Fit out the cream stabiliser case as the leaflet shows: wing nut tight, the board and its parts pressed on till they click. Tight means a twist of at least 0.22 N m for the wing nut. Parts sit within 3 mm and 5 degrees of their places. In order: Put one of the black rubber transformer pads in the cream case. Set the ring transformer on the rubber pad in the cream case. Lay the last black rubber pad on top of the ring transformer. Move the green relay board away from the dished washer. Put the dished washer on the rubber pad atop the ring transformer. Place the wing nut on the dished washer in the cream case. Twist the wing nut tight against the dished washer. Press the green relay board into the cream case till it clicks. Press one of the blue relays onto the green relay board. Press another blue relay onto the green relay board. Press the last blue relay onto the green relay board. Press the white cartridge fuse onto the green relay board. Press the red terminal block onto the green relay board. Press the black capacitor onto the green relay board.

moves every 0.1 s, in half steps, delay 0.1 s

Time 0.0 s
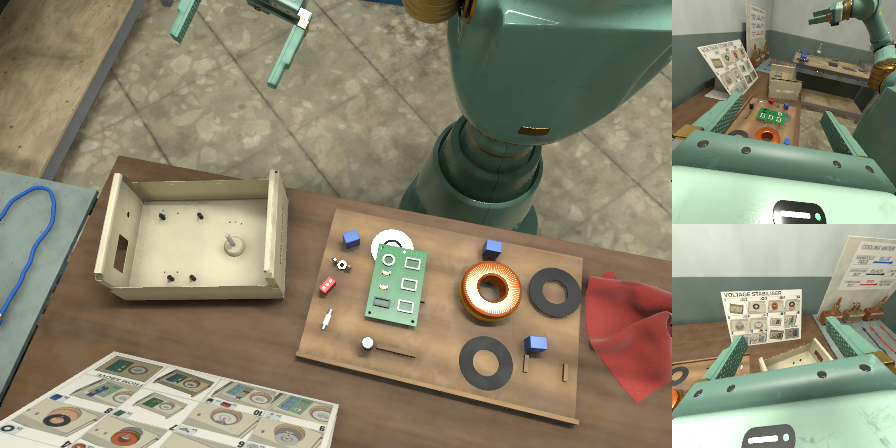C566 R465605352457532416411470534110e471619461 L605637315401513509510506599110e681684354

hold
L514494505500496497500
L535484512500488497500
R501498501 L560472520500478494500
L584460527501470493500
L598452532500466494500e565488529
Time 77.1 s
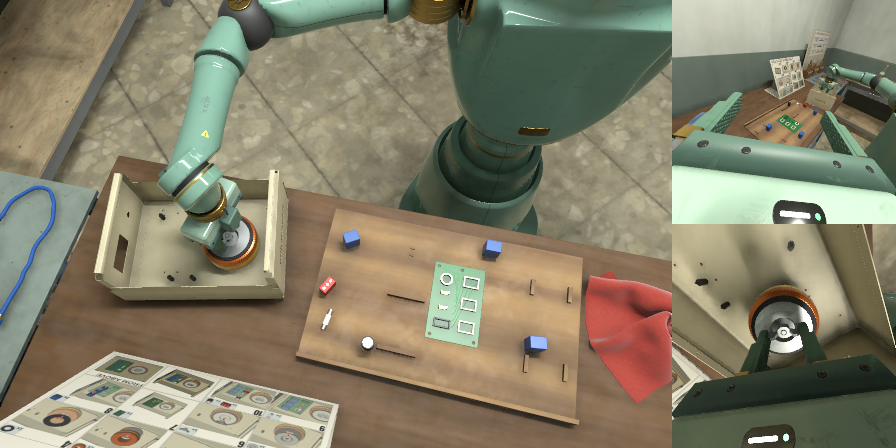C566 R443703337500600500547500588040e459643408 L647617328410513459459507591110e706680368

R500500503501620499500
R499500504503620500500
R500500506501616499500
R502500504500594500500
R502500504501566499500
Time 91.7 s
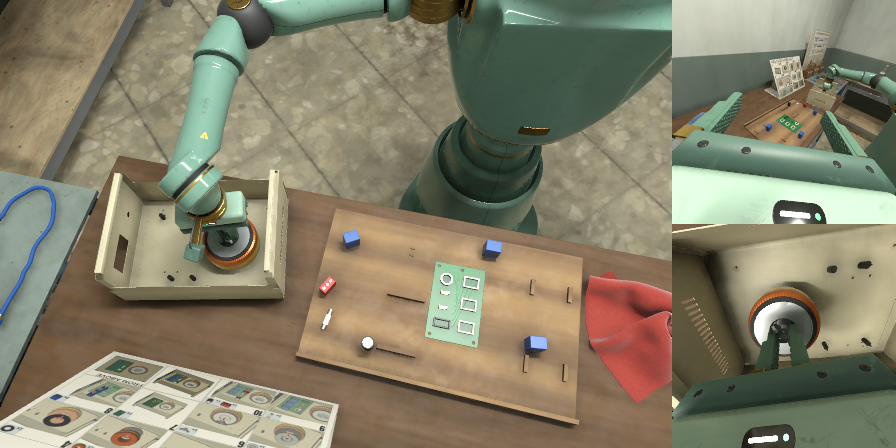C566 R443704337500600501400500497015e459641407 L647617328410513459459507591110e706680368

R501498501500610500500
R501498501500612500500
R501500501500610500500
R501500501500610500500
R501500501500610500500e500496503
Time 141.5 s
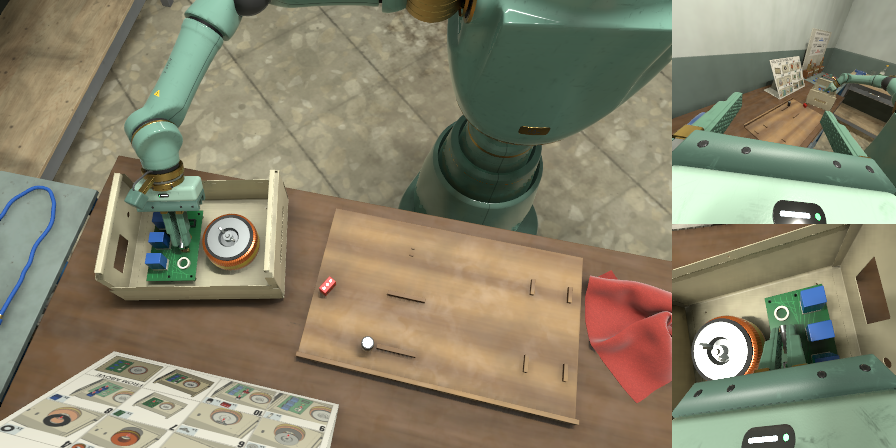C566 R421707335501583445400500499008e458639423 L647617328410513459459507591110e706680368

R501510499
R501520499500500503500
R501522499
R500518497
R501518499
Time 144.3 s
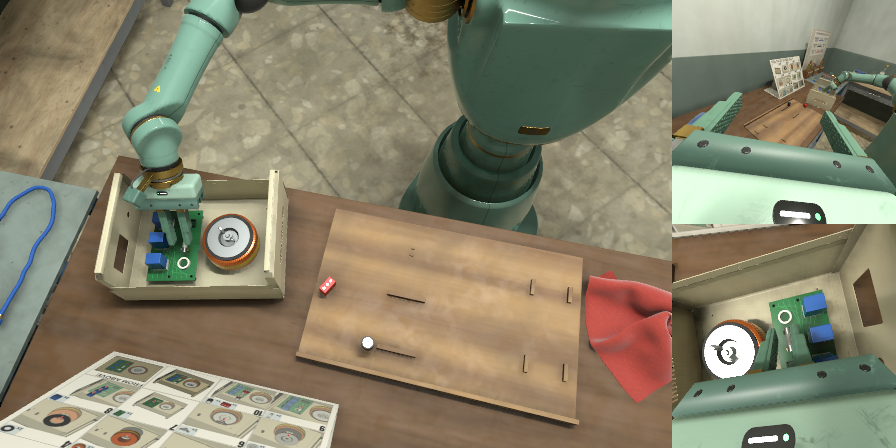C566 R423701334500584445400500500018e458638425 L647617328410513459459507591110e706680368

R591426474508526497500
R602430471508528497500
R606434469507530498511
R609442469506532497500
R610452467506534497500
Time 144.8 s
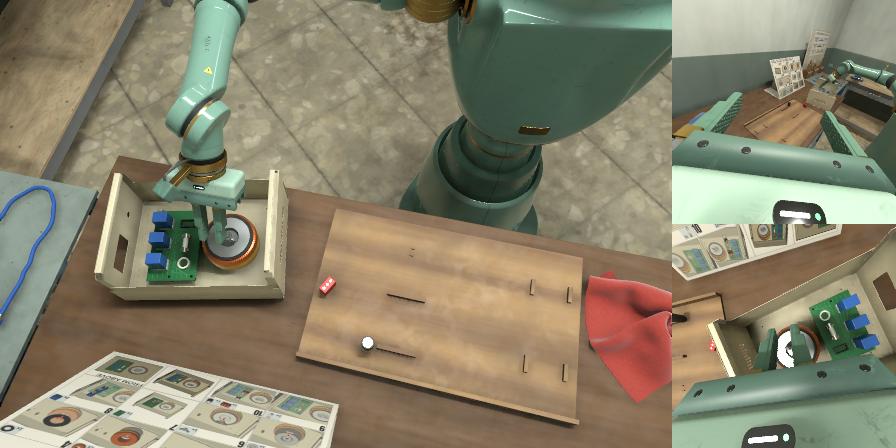C566 R445682327489587451403501523029e458636426 L647617328410513459459507591110e706680368

R617474466506536497500
R617498466504536498500e508516408
R606530469503532500500e512516412
R592554473501526501500
R575582479501522501500
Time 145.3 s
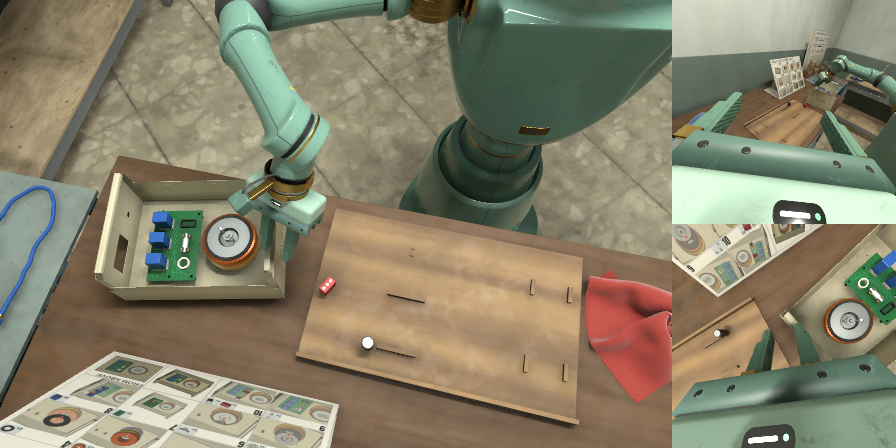C566 R474678319476588460415501552029e459639407 L647617328410513459459507591110e706680368

R560596484500518500500
R546586491500514500500
R532560494500508500500
R517532496500504500500
R506510500
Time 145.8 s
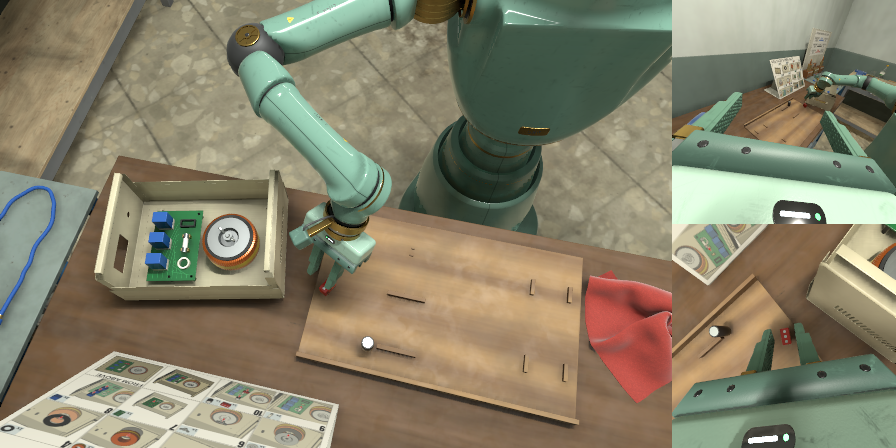C566 R488697315469588464423500564029e464647393 L647617328410513459459507591110e706680368

hold
hold
R499518501
R499536501501500499500
R500544503
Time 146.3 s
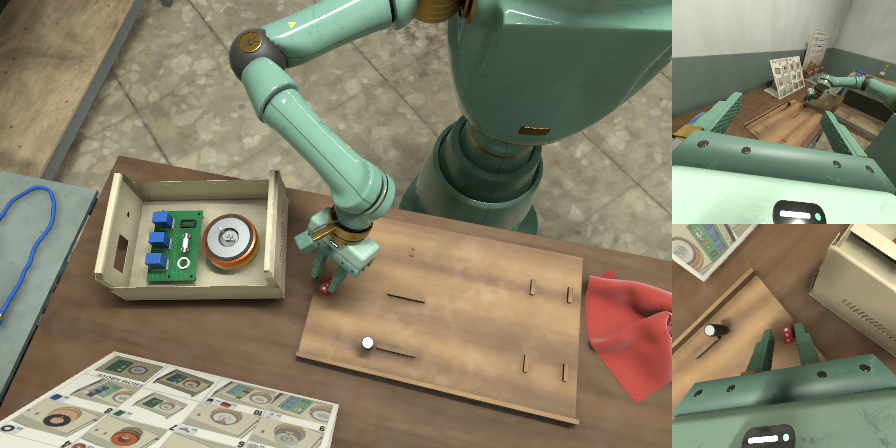C566 R489702314469588464424500565029e464648393 L647617328410513459459507591110e706680368

R500538503
R500530503
R500522500
R500512500
hold
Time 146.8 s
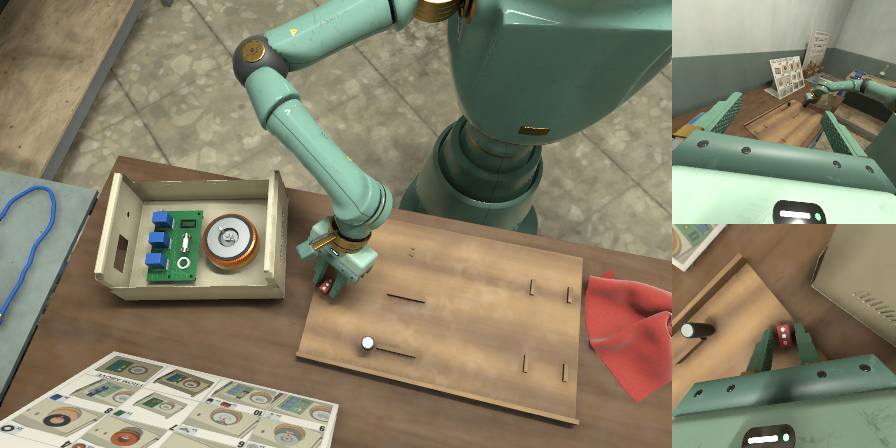C566 R489710314470589465424500565029e465651393 L647617328410513459459507591110e706680368

hold
R500498500500500500470
hold
hold
hold
hold
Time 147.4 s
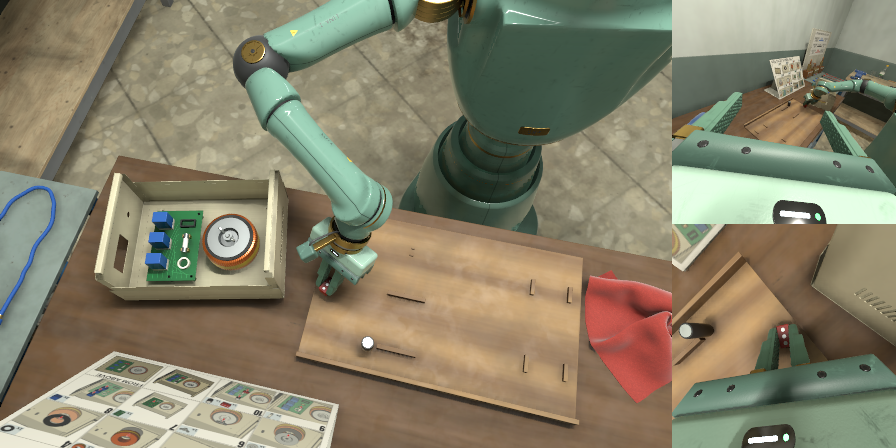C566 R489710314470589465424500565014e465652392 L647617328410513459459507591110e706680368

hold
R500472503
R496440504
R481408509500506500500
R465392517501512499500
R452384524503516497500
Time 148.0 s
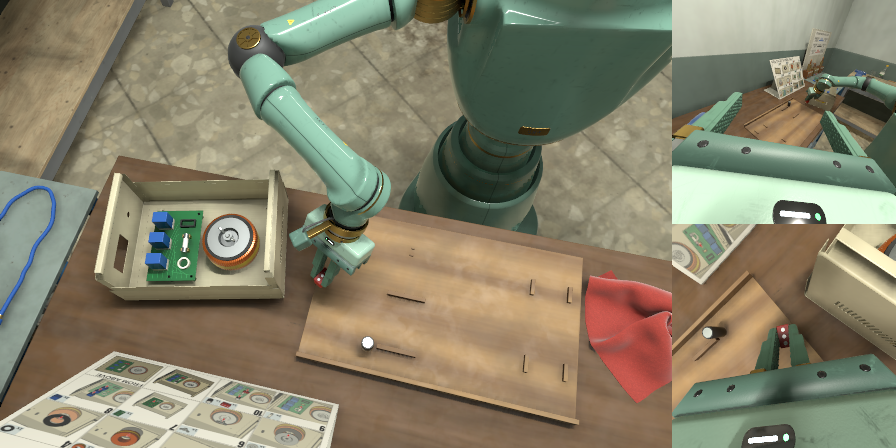C566 R487697316469588465426500567014e464648394 L647617328410513459459507591110e706680368

R442386528503520497500
R428400535503526497500
R414420541503530497500
R396454549504536498500
R384488554503540500500
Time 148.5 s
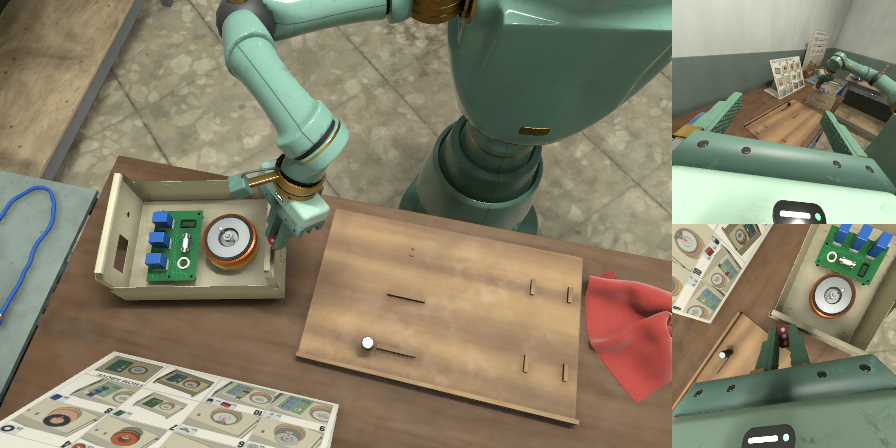C566 R469672324465590474441501581014e460638402 L647617328410513459459507591110e706680368

R378518557501542501500
R381538557500542503500
R385550555502542504500
R387556554502540504500
R391558552499538504500
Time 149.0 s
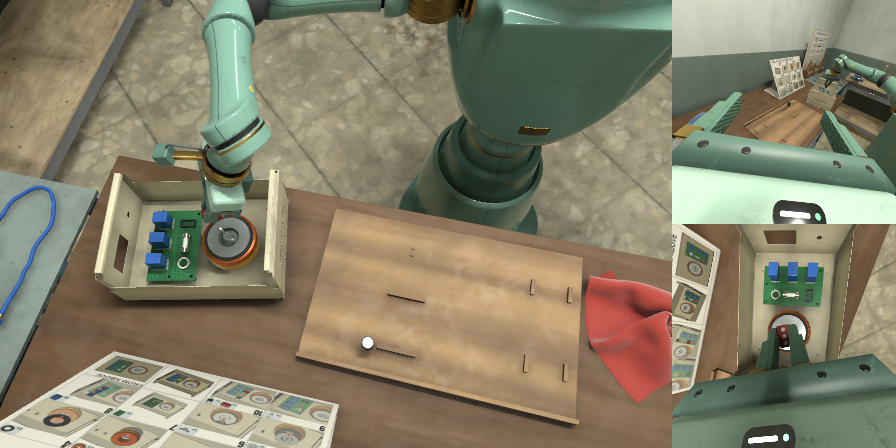C566 R439679338458590490475499597014e458638415 L647617328410513459459507591110e706680368

R399562549497536506500
R425568538497526506500
R453574522499516504500
R479570511
R494562503
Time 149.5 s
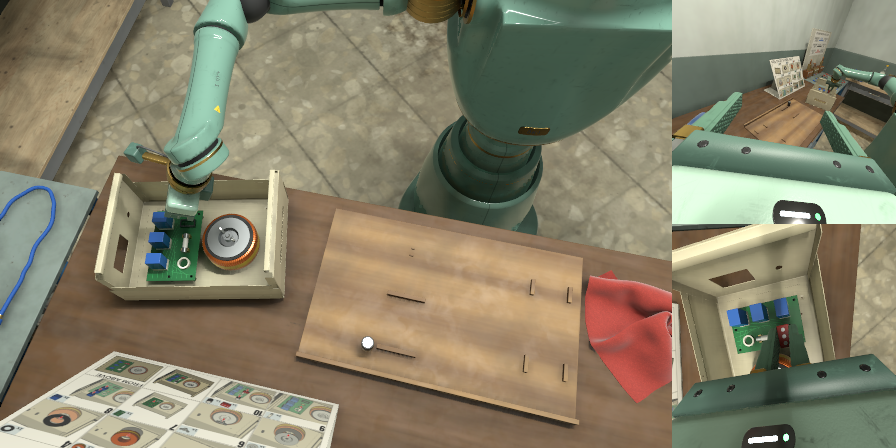C566 R419697348453588500498500600014e458639419 L647617328410513459459507591110e706680368

R501538501
hold
hold
hold
R501510499501502501500
R501520499
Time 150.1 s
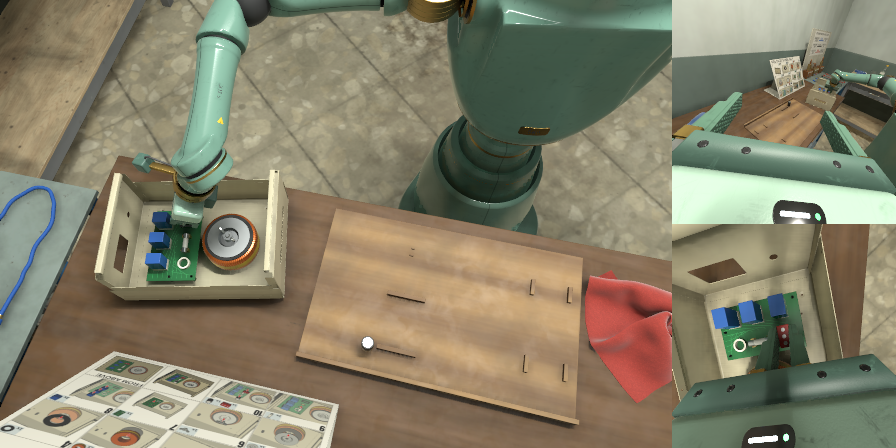C566 R419703348453588499498500600014e458640418 L647617328410513459459507591110e706680368

R500522500
R499516501
R497514500
R497516500
hold
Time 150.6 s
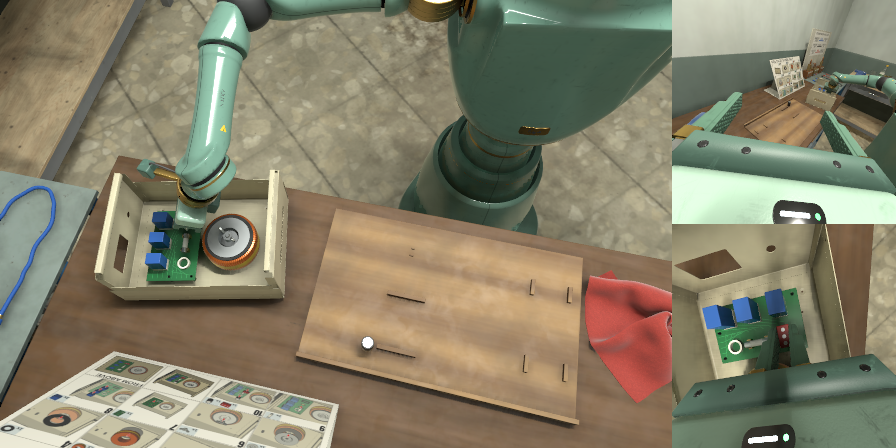C566 R419707348453588500499499600014e458641416 L648617328410513459459507591110e706680368

R497516500
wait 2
R497508500
R500502500
R500498500
R503496500
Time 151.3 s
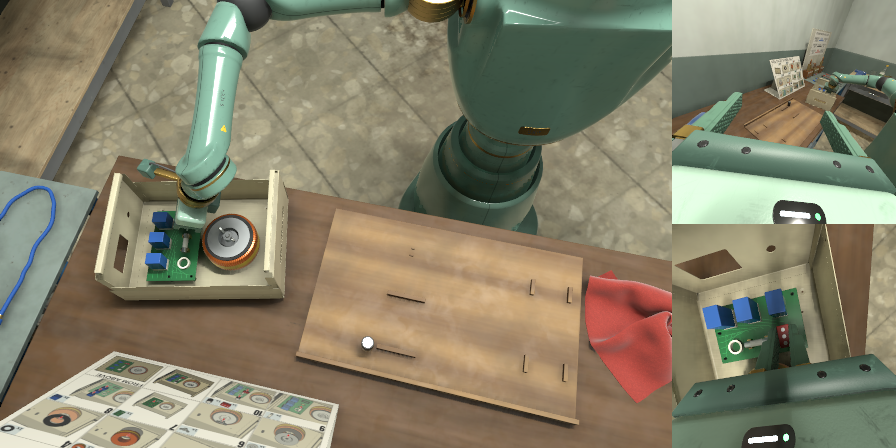C566 R419707348453588500499499600014e458641416 L647617328410513459459507591110e706680368

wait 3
R500498500
R500498500500500500514
R500498500500500500509
hold
hold
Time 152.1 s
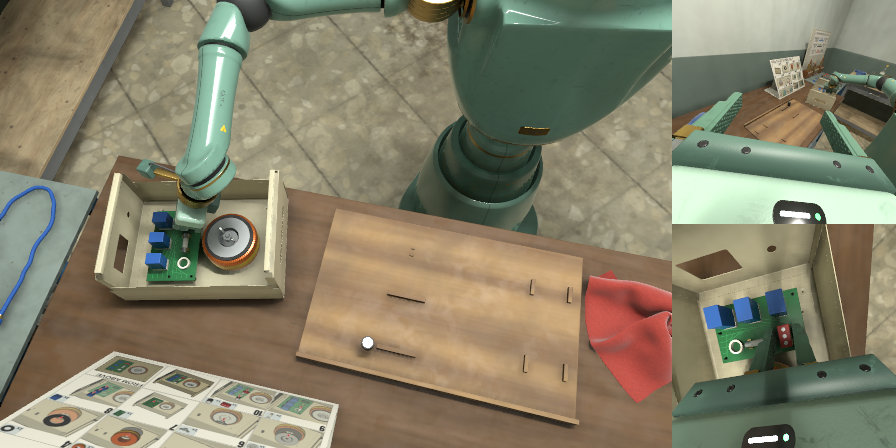C566 R419707348453588500499499600023e458641416 L647617328410513459459507591110e706680368

R501496501
R501474501
R504450498500498500500
R518438489504488496500
R540438474505474488500
R568440454507454480500
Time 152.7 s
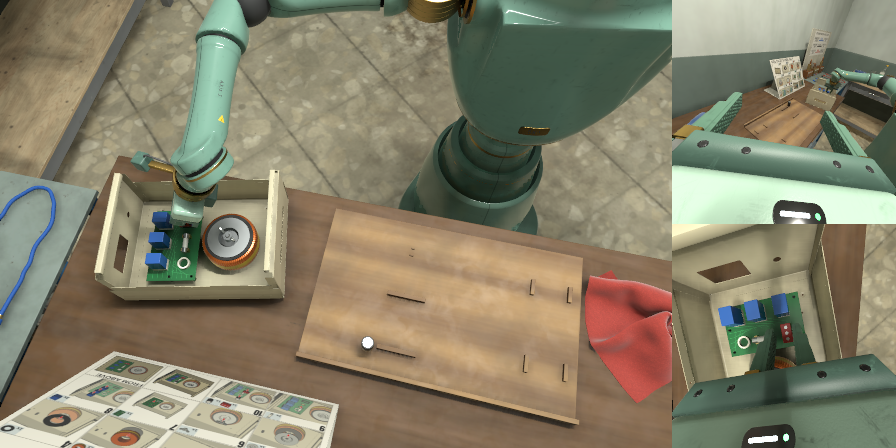C566 R420699347454589500496498600023e458640418 L647617328410513459459507591110e706680368

R588442442509438475500
R597440434506428476500
R603442431502424477500
R603444431496424480500
R603450431492424482513
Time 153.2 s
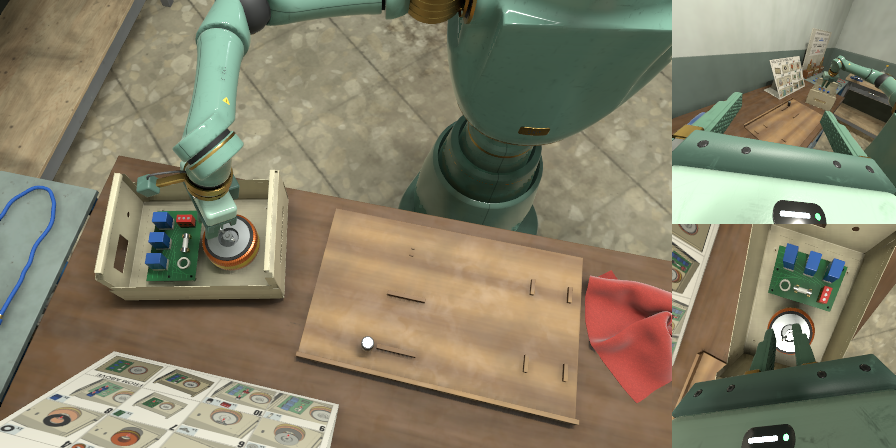C566 R442683332476596485444499583023e459639412 L647617328410513459459507591110e706680368

R603460431488424484500
R603472431484424485500
R606486431480424490500
R604502432475426491500
R601524433470428494500e509514473
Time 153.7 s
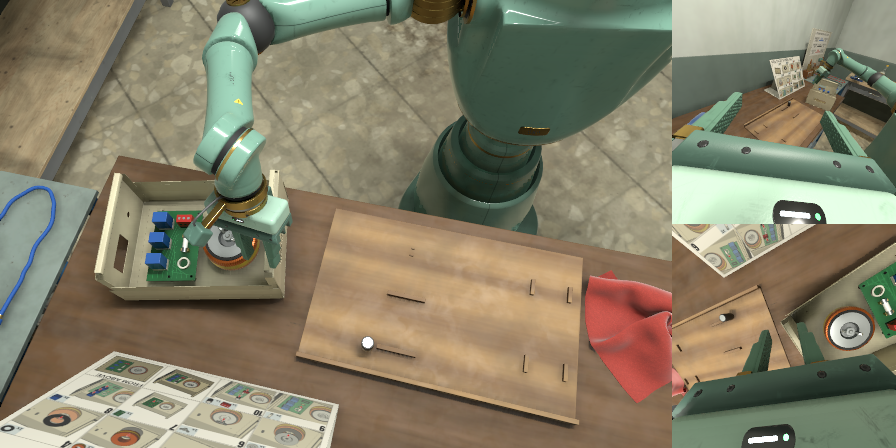C566 R469674314505595468405514528036e461640401 L647617328410513459459507591110e706680368

R599544433466430496500e510524474
R596558436463436496500
R595570437462440498500
R592574440459444501500
R585572445459448503500
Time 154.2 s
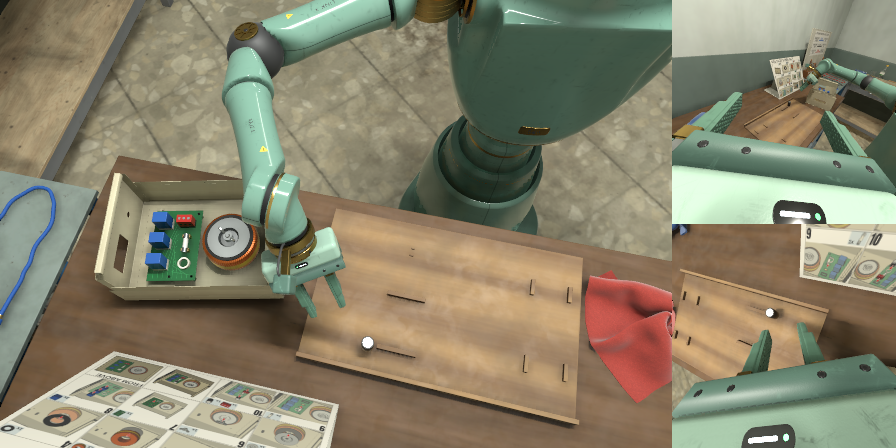C566 R494686297532583454408515464036e464647393 L647617328410513459459507591110e706680368

R564560458465462503500
R541548472476476503500
R519528488489490501500
R506512497
hold
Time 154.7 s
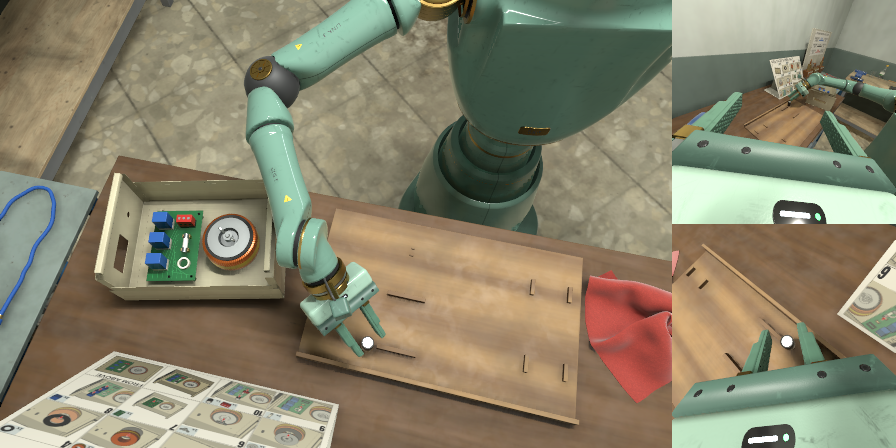C566 R509699287545571447424500436036e469658387 L647617328410513459459507591110e706680368

hold
hold
hold
R500518503497498500500
R502536504
R503544503
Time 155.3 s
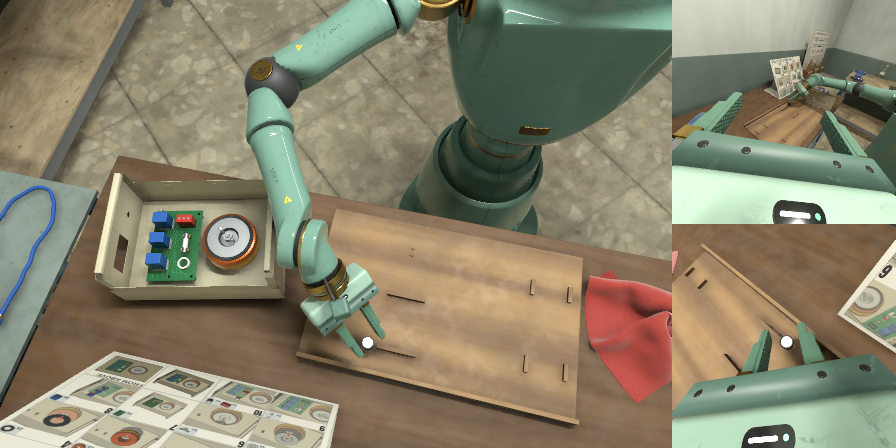C566 R509701287545571446424500435036e469658388 L647617328410513459459507591110e706680368

R501542501
R500534500
R500524500
R499512501
hold
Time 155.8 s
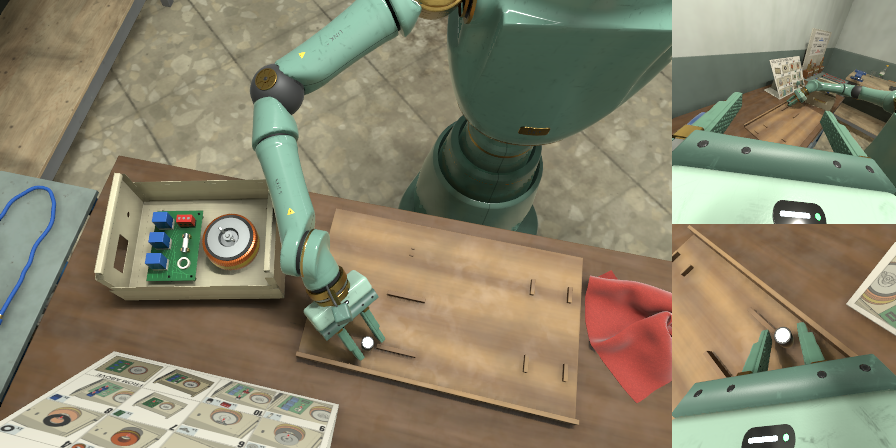C566 R509711287546570446424499435036e470663387 L647617328410513459459507591110e706680368

hold
R500498500500500500463
hold
hold
hold
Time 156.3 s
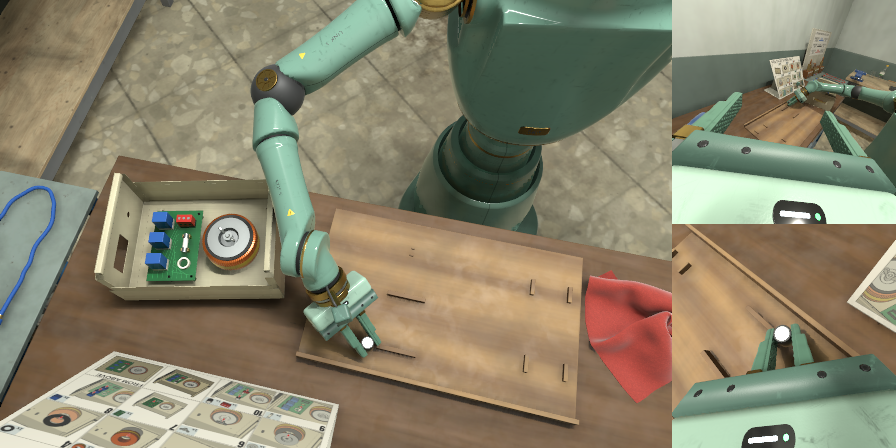C566 R509711287546571446424500435020e470663388 L647617328410513459459507591110e706680368

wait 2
R501472501
R497444503
R478426510503506500500
R458424519504512501500
R432422530506520503500
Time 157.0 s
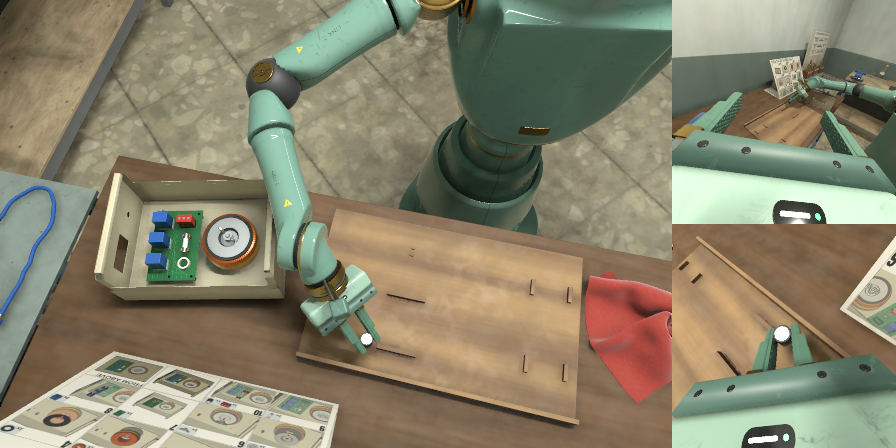C566 R507702288545571446423500436020e468659389 L647617328410513459459507591110e706680368

R414420538507526504500
R406420542509528502500
R403422542506530503500
R399426543506532503500
R393434546506532503500
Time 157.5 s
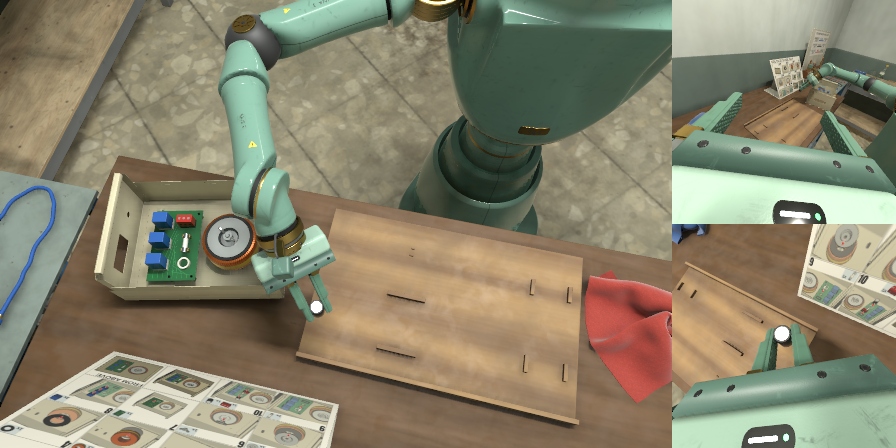C566 R486682297530575441410501455020e461647401 L647617328410513459459507591110e706680368

R386458548503534503500
R379484550500538503500
R381514551499538501500
R384536551499536501500
R389554548496534502500
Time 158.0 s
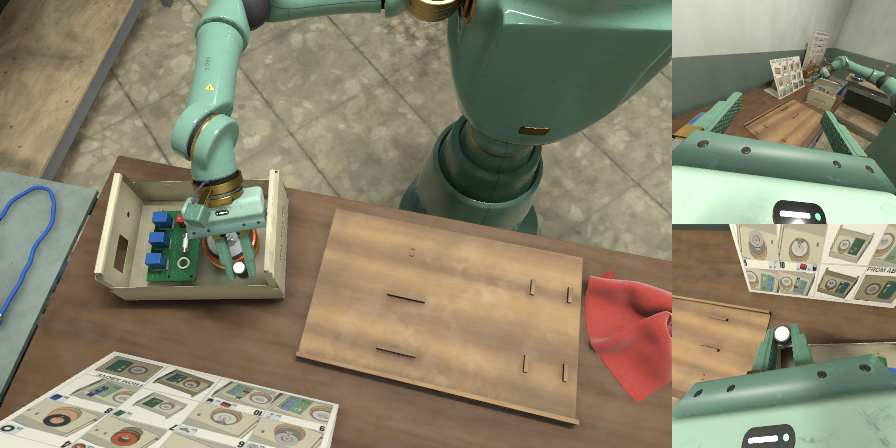C566 R456674310509576436401500486020e458639417 L647617328410513459459507591110e706680368

R391562547496534502500
R393564546493534502500
R397564545492532500500
R418564537492526500500
R442564526494518500500
